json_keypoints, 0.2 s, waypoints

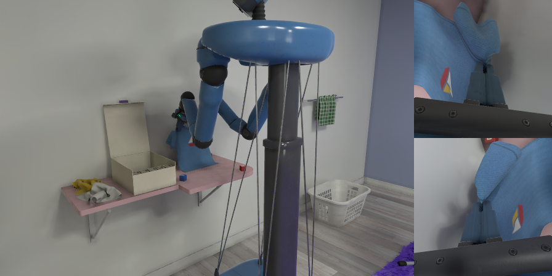R 622 -98 240, 49 0 -87, -86 17 -49, 4. L 621 80 241, 50 0 -87, 85 18 49, 4. Base. Camera -892 1002 556, 78 -59 -21, -60 -80 -1
{"right": {"points": [563.1, -98.3, 344.2, 632.6, -99.9, 245.6, 612.0, -95.8, 233.9]}, "left": {"points": [561.7, 80.5, 345.3, 631.4, 82.6, 246.9, 610.9, 78.2, 235.2]}, "base": [0.0, 0.0, 0.000]}

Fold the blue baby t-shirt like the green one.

{"right": {"points": [562.3, -98.2, 363.7, 632.5, -99.9, 265.6, 612.1, -95.8, 253.9]}, "left": {"points": [555.6, 80.2, 361.6, 631.0, 82.6, 267.5, 611.4, 78.3, 254.7]}, "base": [0.1, 0.1, -0.001]}
